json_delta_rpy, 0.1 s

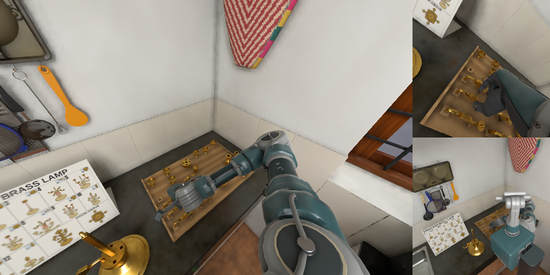R 437 -152 88, 1 1 -100, 100 -2 0, 16, tips 15 25 125, 16 69 126, 7 44 74, -10 40 66, -21 39 59. Base. Head -40 38. Camera 119 -60 701, 60 -51 -62, -64 -77 0

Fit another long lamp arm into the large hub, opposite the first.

{"arm": {"position": {"x": 0.1, "y": 0.5, "z": -3.3}, "grip": 0.15, "thumb": {"thumb_x": 0.0, "thumb_y": 2.2, "thumb_z": 0.0}, "index": {"index_x": 0.0, "index_y": -2.6, "index_z": 0.0}}}
